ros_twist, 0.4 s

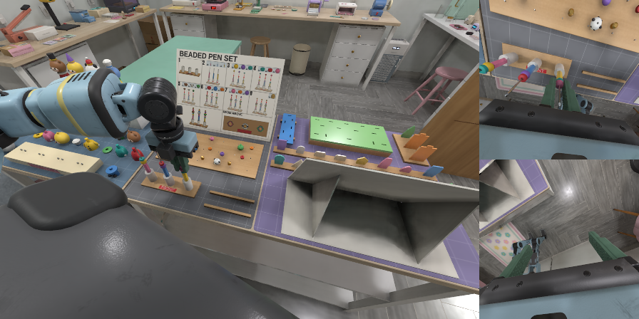R 390 -467 352, 0 0 -100, 0 -100 0, 110. L 397 351 104, -1 0 -100, 27 -96 0, 14. Base. Head 30 48. Camera 183 39 516, 58 33 -74, 50 -87 0

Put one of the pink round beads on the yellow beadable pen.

right_twist: {linear: {x: 0.000, y: 0.000, z: 0.000}, angular: {x: 0.00, y: 0.00, z: 0.00}}
right_gripper: {position: 0.110}
left_twist: {linear: {x: 0.000, y: 0.000, z: 0.000}, angular: {x: 0.00, y: 0.00, z: 0.00}}
left_gripper: {position: 0.028}
cmd_vel: {linear: {x: 0.000, y: 0.000}, angular: {z: 0.000}}
head: {pan: 0.00, tilt: 0.00}
